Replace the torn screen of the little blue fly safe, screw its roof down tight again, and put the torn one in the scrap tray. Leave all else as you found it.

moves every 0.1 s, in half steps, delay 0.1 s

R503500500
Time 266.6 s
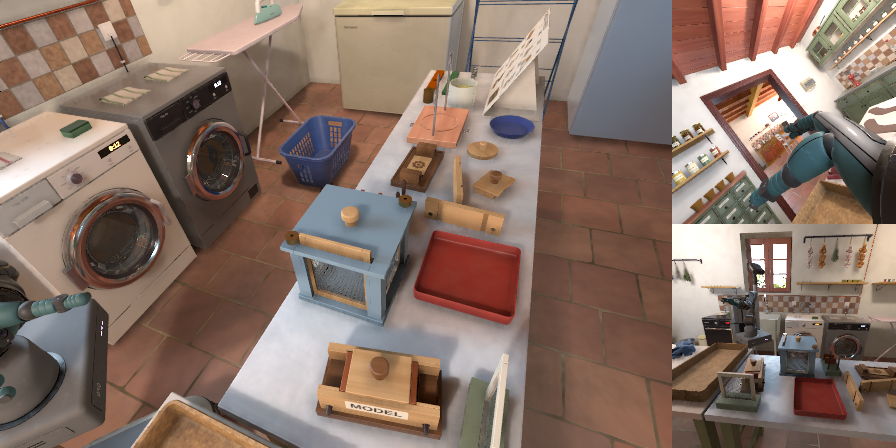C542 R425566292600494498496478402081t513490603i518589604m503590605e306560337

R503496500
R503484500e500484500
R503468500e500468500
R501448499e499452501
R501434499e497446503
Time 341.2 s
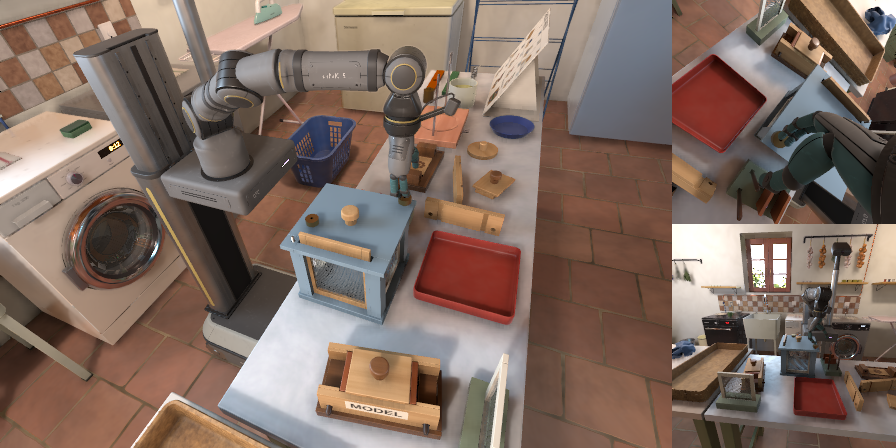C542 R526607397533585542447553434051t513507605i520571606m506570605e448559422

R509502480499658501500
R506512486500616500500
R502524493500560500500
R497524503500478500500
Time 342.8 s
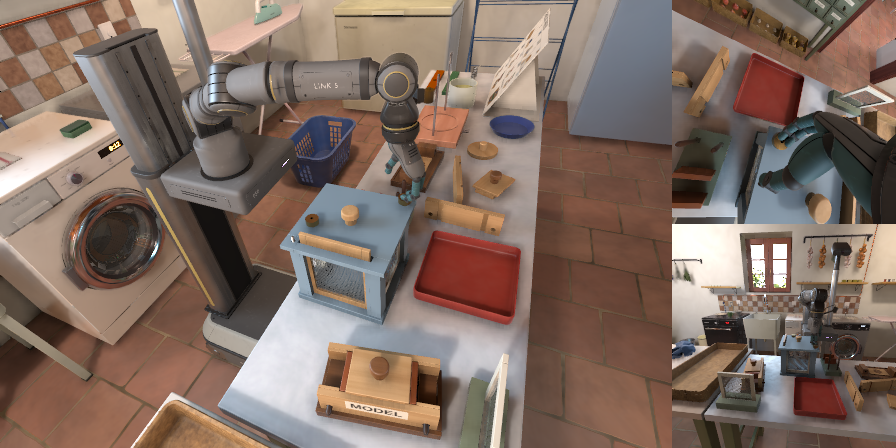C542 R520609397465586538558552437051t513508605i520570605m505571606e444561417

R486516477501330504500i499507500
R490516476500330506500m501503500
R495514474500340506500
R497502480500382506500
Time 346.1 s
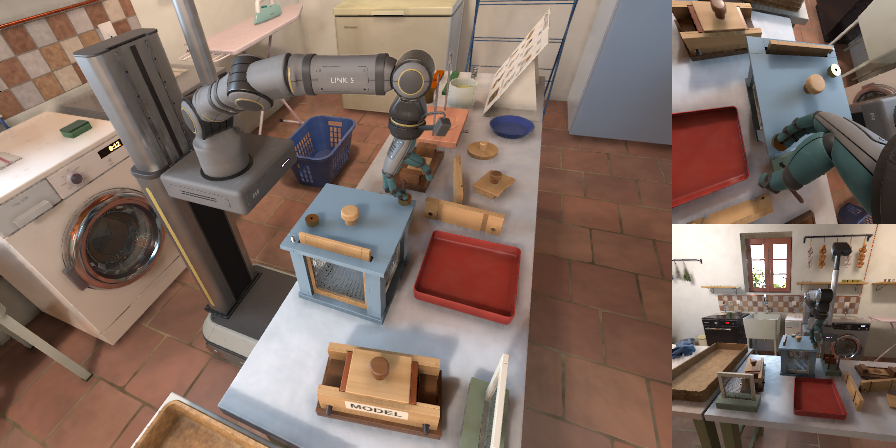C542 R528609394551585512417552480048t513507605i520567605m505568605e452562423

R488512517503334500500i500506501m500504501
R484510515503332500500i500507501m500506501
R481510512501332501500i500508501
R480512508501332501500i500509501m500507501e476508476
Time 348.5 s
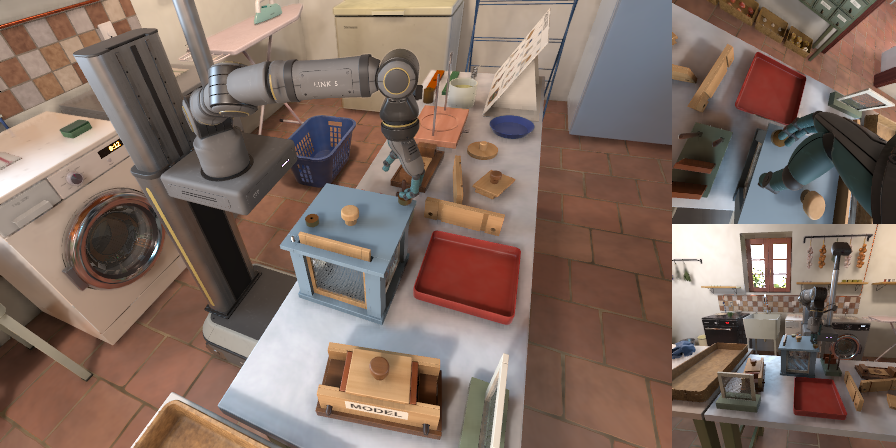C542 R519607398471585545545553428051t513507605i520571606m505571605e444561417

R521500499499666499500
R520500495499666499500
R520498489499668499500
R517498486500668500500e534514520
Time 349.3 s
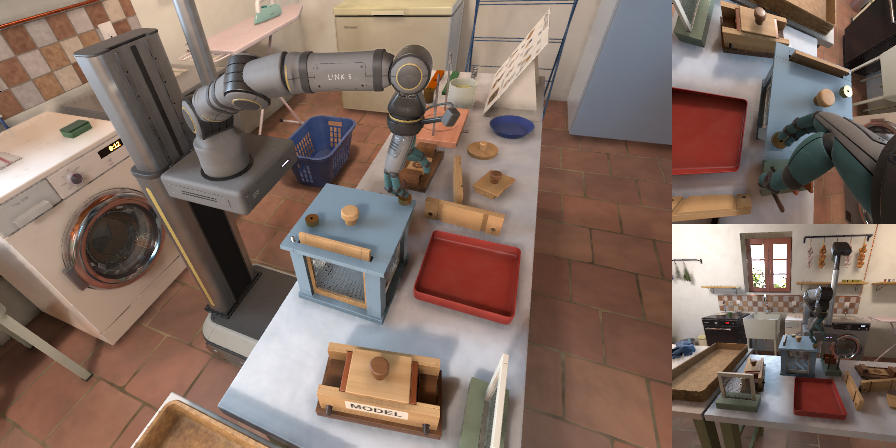C542 R528607395550585519420553471051t513507605i520571606m505571605e451562423

R497524503500478500500
R497518511500410500500
R496514515501364499500e468486475
R493512518503342500500i500505500
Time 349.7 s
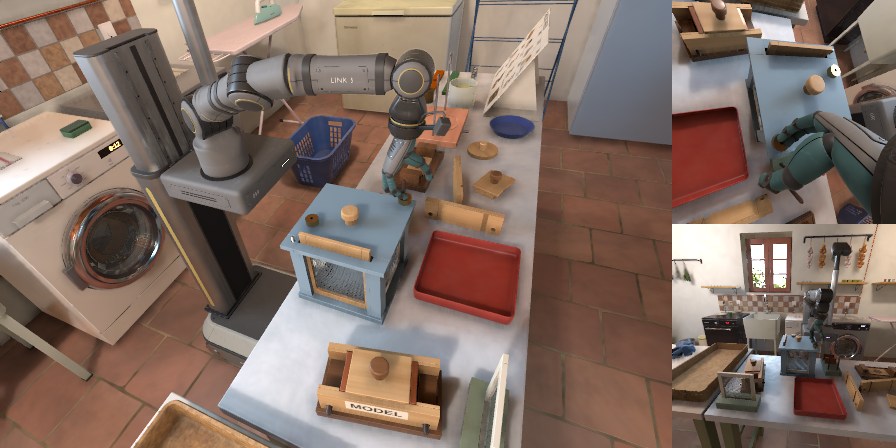C542 R527609394551585512417552480048t513507605i520567605m505569605e452562423

R490512518503334500500i500506500m500504501
R486512517503330500500i500508500
R481510512503330500500i500508500m500505501e469502474
R479512510503330500500i500509500m500506501e474508473
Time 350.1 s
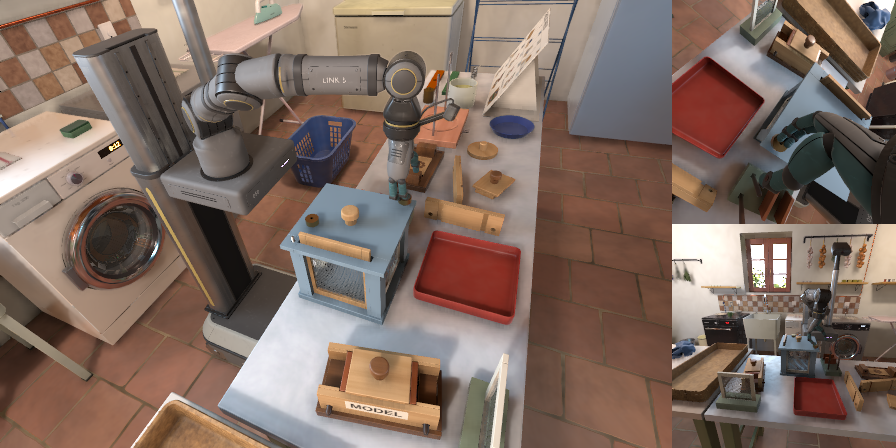C542 R525609397525585546459552425047t513508605i520567605m506568605e447560420

R477512502504330501500e481518474
R477512497503330503500i499508501m499506501e489522477
R478514491503330503500i499508501e497528480
R480514486503332503500e504530485
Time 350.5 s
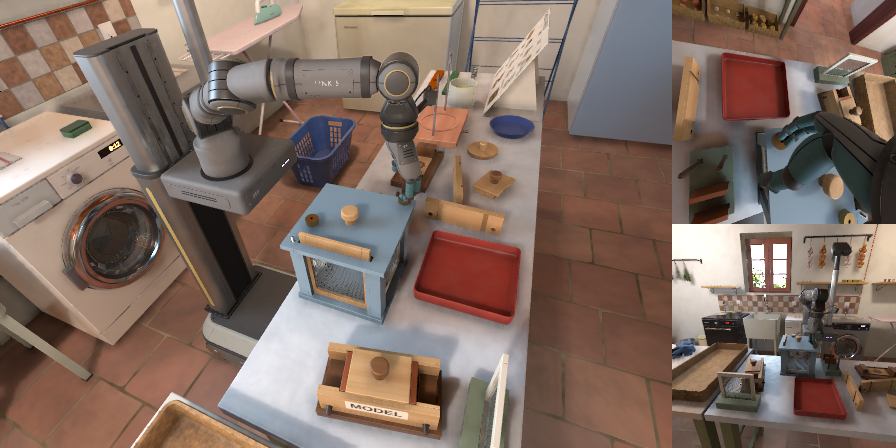C542 R521609398480585548533552421050t513508605i521570605m506570605e444561417

R483516483503332503500e511534489
R488516479501332504500e520536495
R492516477501330504500e528538500
R496514476500338506500m501504500
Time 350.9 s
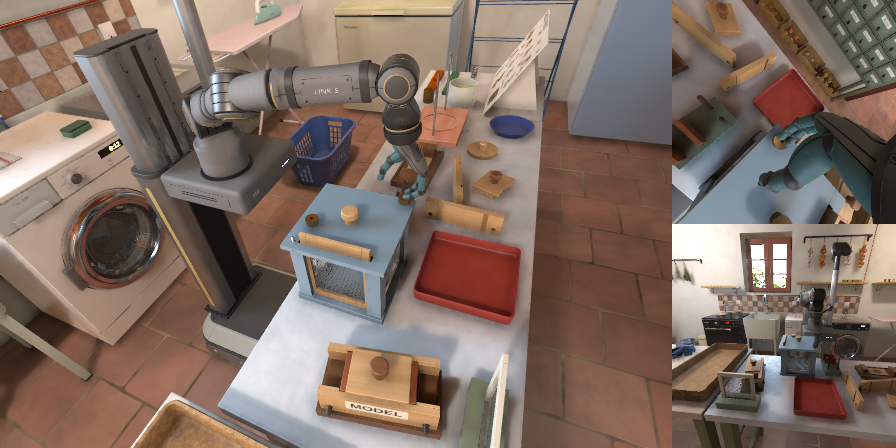C542 R518609395451586514582551476051t513508605i520570605m505571605e445565415

R497502480500380506500i500507500
R496490487500438506500m501503500
R494488497500518506500
R494490508500586503500i500505500m501500500
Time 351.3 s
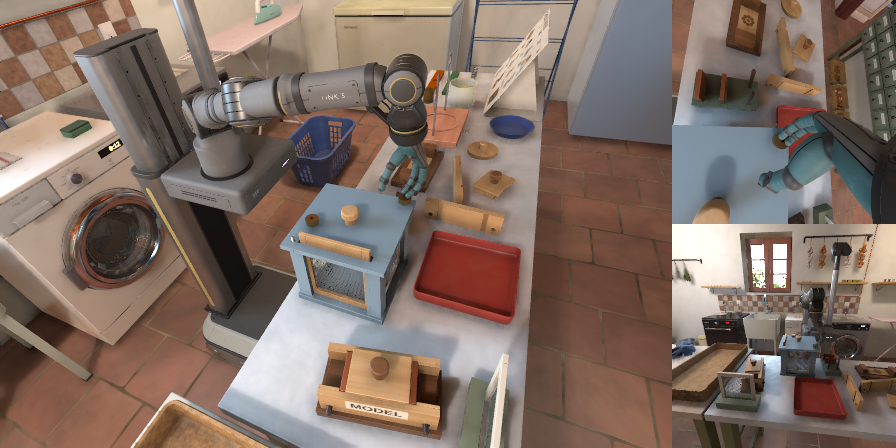C542 R518608391452585479578552535053t513508605i520572605m505573605e449568417

R497494517499634501500i500501500m500497500e473476490
R500498520500656500500i500496500e469474488
R505500520500664500500i500494500e472476494
R510500519500666500500e482472501
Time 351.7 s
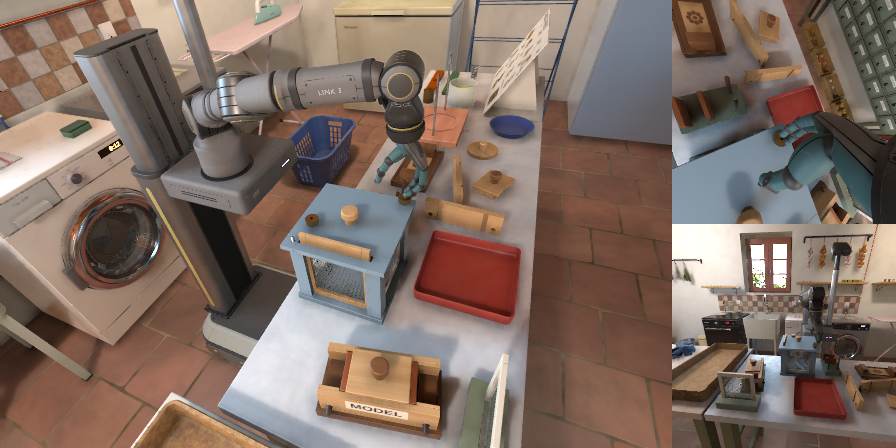C542 R517607394447584506584554489054t513507605i520576605m506572605e447565416

R515500516500666500500e487474507
R517500512499666499500e494476511
R518500507499666499500e503480514
R521500505499668499500e510486519
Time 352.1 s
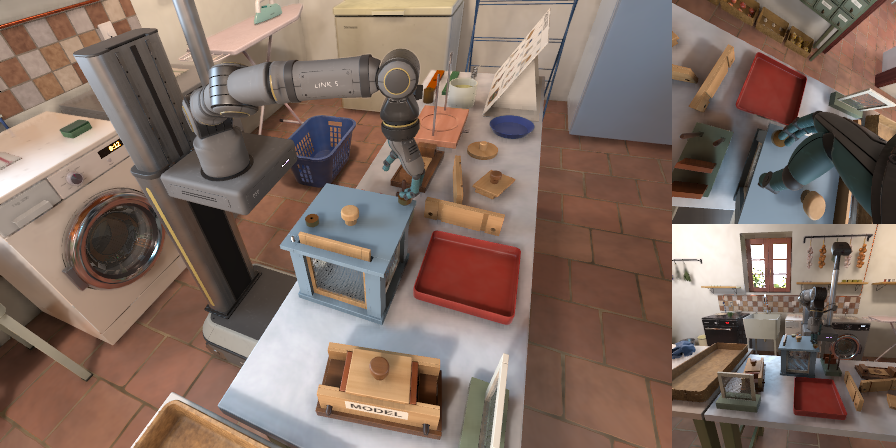C542 R520607398471584545545554428051t513507605i520571605m506571605e444561417

R521498499500668500500e517492520
R520498495500668500500e524498522
R519498490500666500500e529504522
R517500486499666501500e535512525
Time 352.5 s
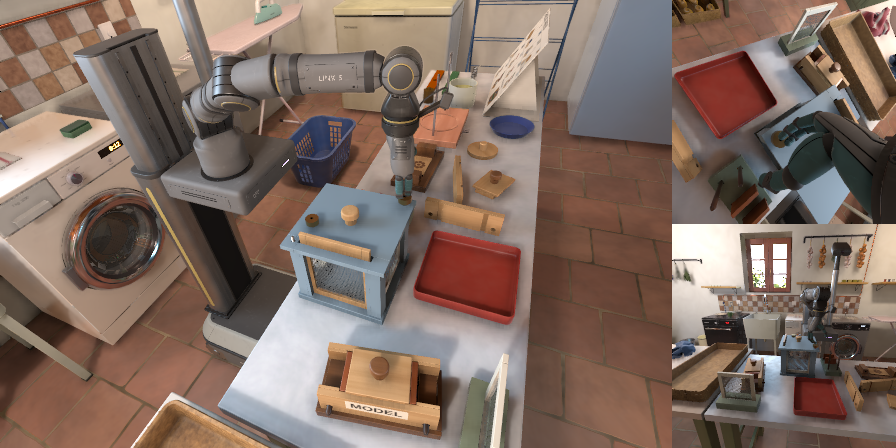C542 R524607398517585551472553420051t513507605i520571605m506571605e446560420

R513500482499666501500e534518523
R509500480499658501500
R504500485499616501500
R502500490500568500500
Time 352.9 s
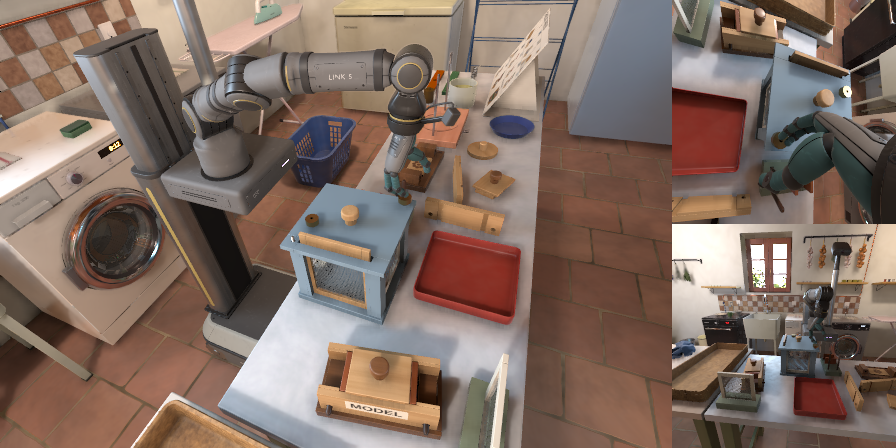C542 R528607395549585519420553471051t513507605i520571605m506571605e452562423

hold
hold
hold
hold
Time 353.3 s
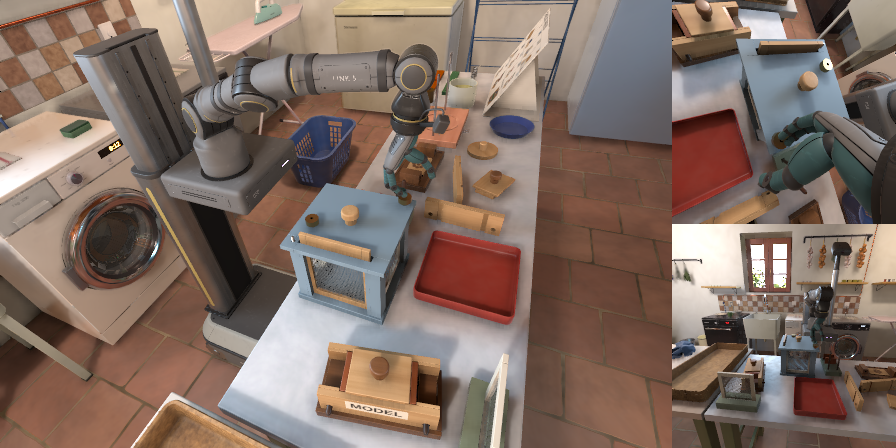C542 R528607393553585503415553496051t513507605i520571605m506571605e454563424

R500512500
R499524501500492500500
R497526506500450500500
R496516513500402500500
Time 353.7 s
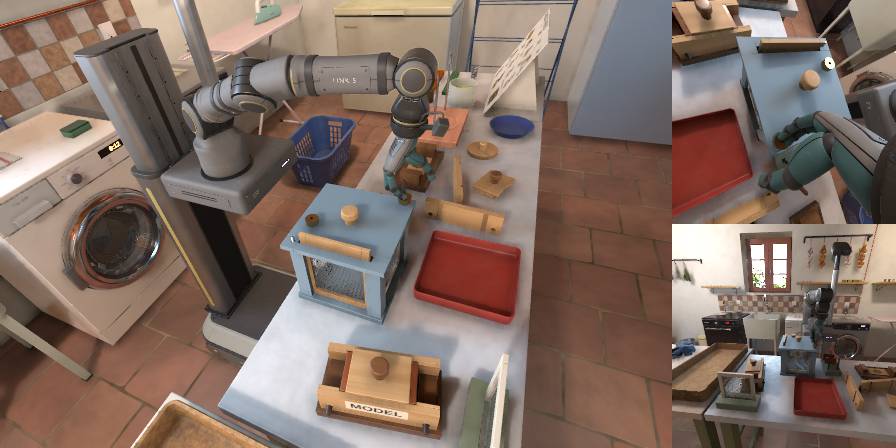C542 R528609393553585504415553495050t513507605i519569605m505570605e453563424

R496514515500362500500e468486478
R493512518500342500500i501505501e465488475
R488512517501334499500i501506501m500504501e465494470
R486510517503332500500i501507501m500506501
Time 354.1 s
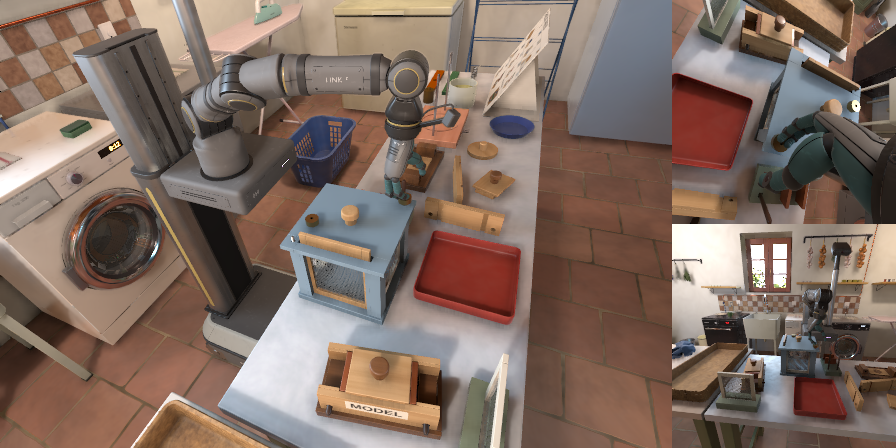C542 R526609396538585535438552442047t513507605i520566605m506567605e449561421

R483510511503332500500i500509501
R480512508501332501500m499507501
R479512504503332503500i499509500e483516477
R477514497503332503500i499509500m499506500e489524477
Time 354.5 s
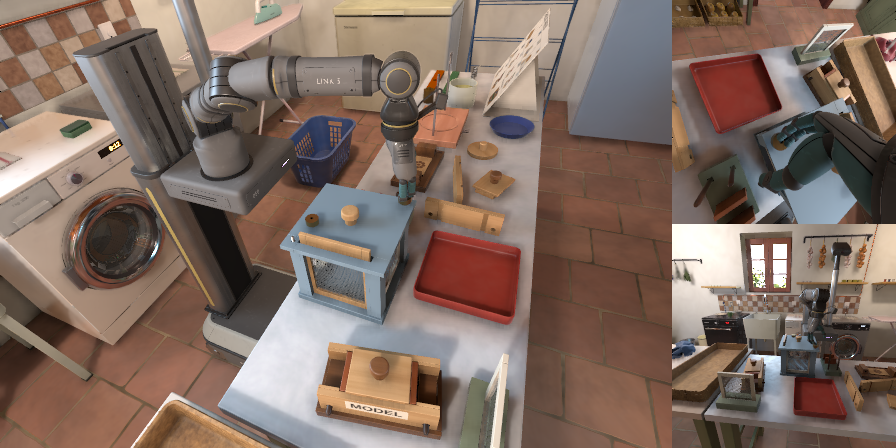C542 R522609398497586552506552415049t513508605i521568606m506569605e445560418

R479514493504332504500i499509500e499532479
R480514486504332504500e504534485
R483514483504332504500e513536490
R488516479501332504500i499508500e520536495
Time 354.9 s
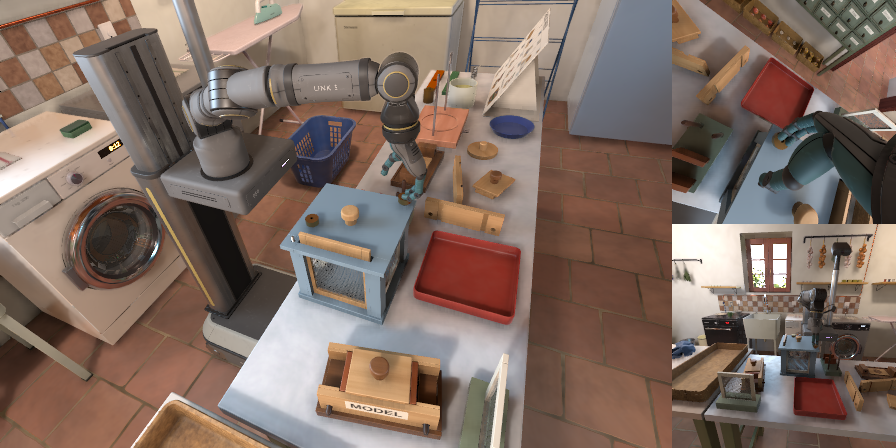C542 R519608396457586529570552451051t513508605i520570605m505572605e444563416

R492516477501332504500
R496514476500340506500m501502501
R497502480500382506500i500508500
R499490487500438506500
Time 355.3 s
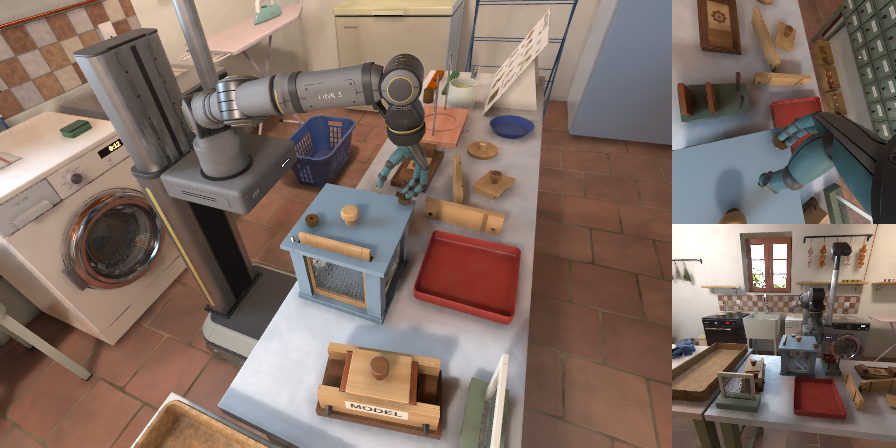C542 R518608392450586486583552522051t513508605i519570605m505572605e447567416

R496488499501520504500m501501501
R494492508500588503500i500506499m501499500
R497494517500636503500m500497499e472478491
R498498518499656501500i500495500e469476488
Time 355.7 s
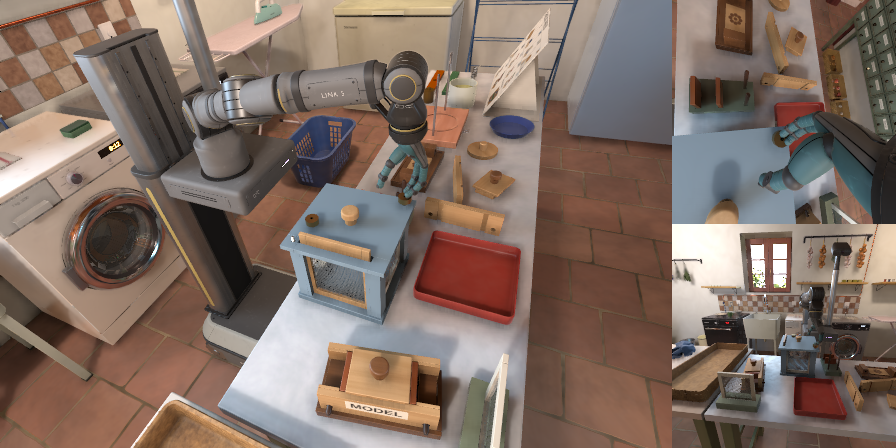C542 R517607392448585490583553516055t513508605i520577605m506573606e449567417

R505500520500664500500i500493501e475476494
R510500519500666500500i500494500e479474498
R512500516499666499500e484474504
R517498512499666499500
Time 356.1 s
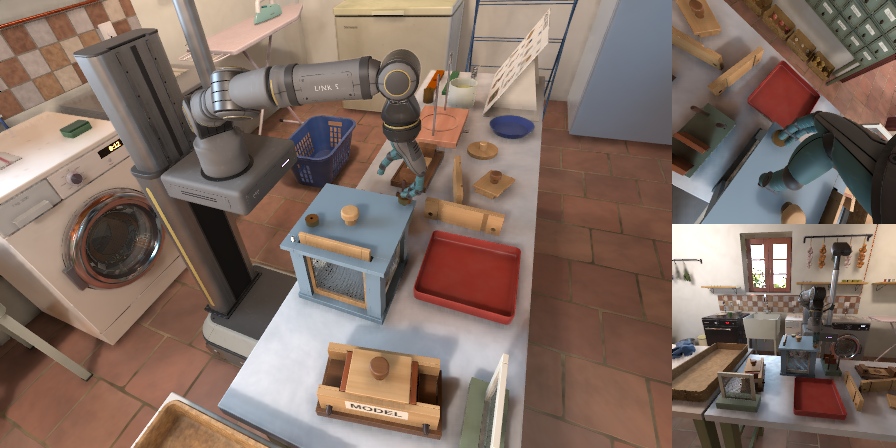C542 R518607396458584533566554447051t513507605i520571605m506571605e445564416

R520500509499666499500
R521500505500666500500
R521500499500668500500e518494519
R521500493500668500500
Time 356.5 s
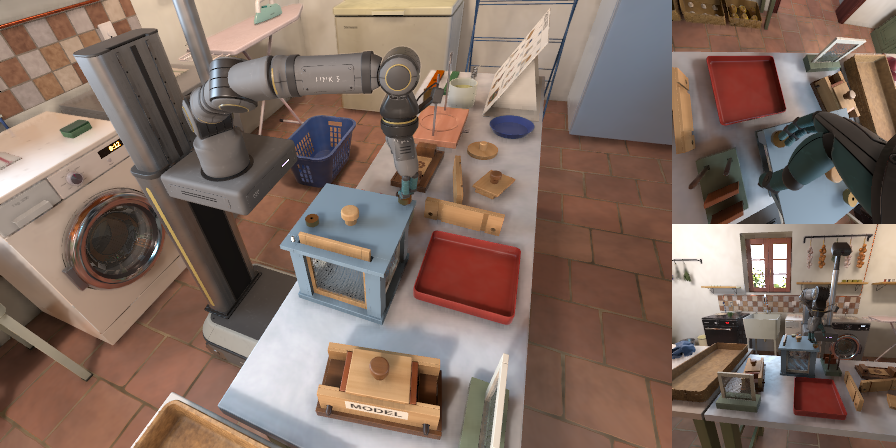C542 R523607399499585553500553415051t513507605i520571605m506571605e445560418

R520498489499666499500
R517500486499666501500
R512498483499666501500
R507502482500658500500
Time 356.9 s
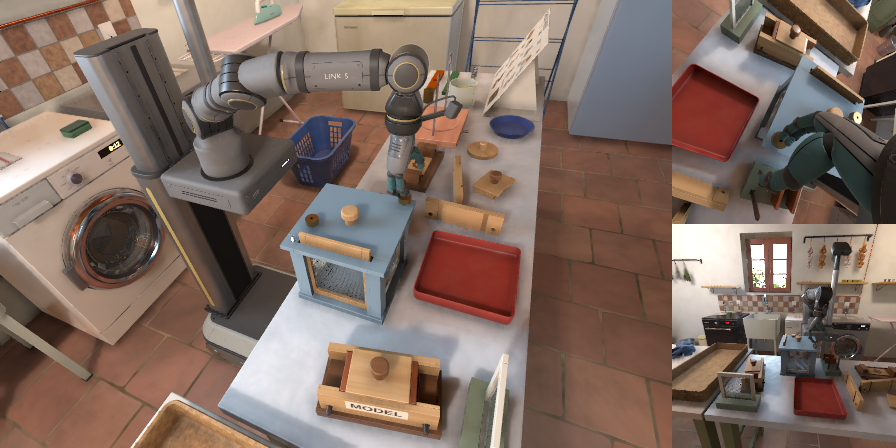C542 R527607396541585534434553447051t513507605i520571605m506571605e449560421

R506512486499616499500e522520509
R503524492499560499500e507516496
R499524501500480500500
R496516510500412500500
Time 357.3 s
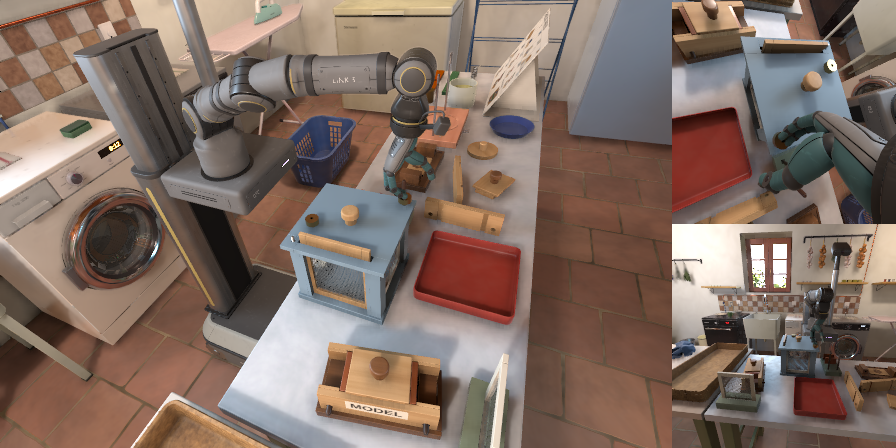C542 R528609394553585505415553493050t513507605i519570605m506570605e453563424

R496514515500364500500i501502501
R493512518501340501500i501504501m500503501e466486480
R488512517501332501500i501505501m500504501e466492474
R484510515503330500500i501507501m500505501e468498473
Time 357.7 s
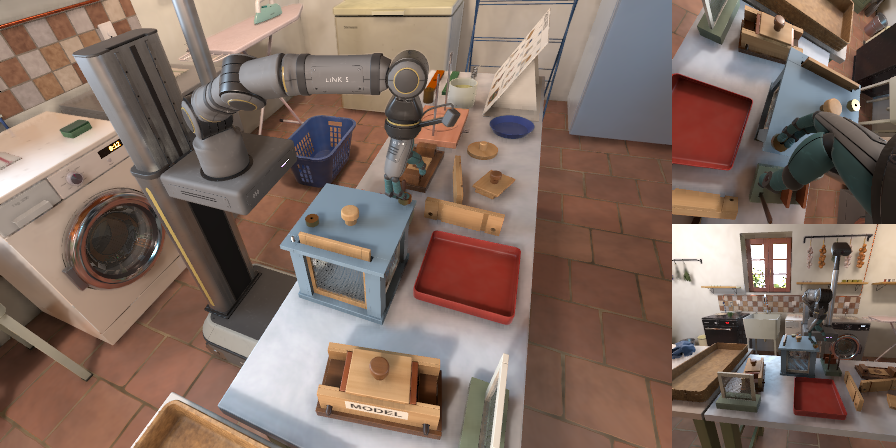C542 R526609396539585535437552442047t513507605i520566605m506567604e449561422

R483510511503330500500i500508501m500506502e469504471
R480510508503330500500i500509501e475510474
R477512502503330500500m499506501e481514474
R477514497503332503500i499509501m499506501e488522479
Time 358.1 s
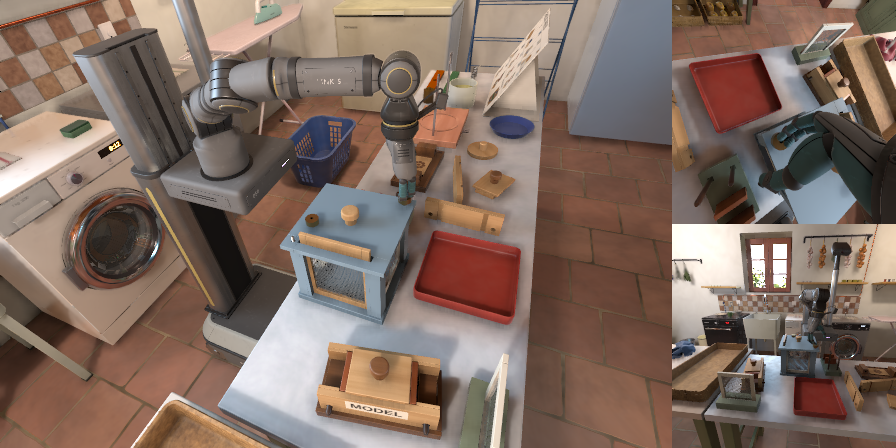C542 R522609398497585552506552415049t513508605i521568605m506569605e445560418

R478514491503332503500e495526480
R482514487501332504500e506532486
R485516481503330506500i500508500
R488516479503330506500i500508499m500504500
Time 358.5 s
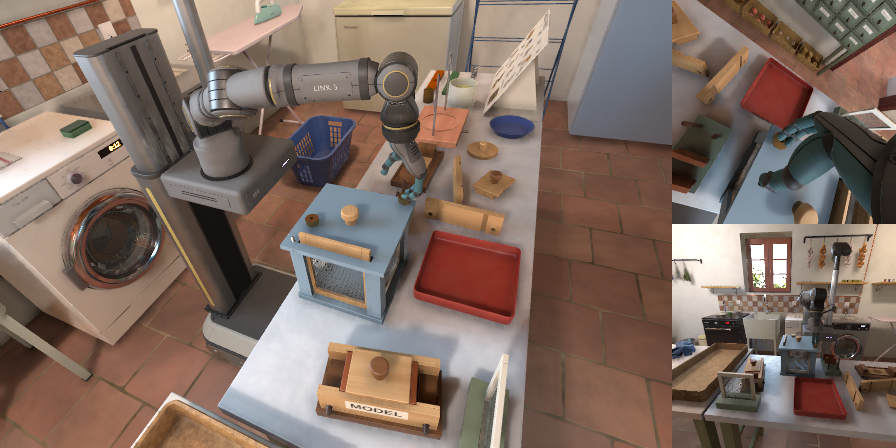C542 R519608396458586529570551450050t513508605i520570606m505571606e444563416

R492516477503330506500
R496514476501340504500
R497502480501380504500i500508500m501504500
R497490489500436503500
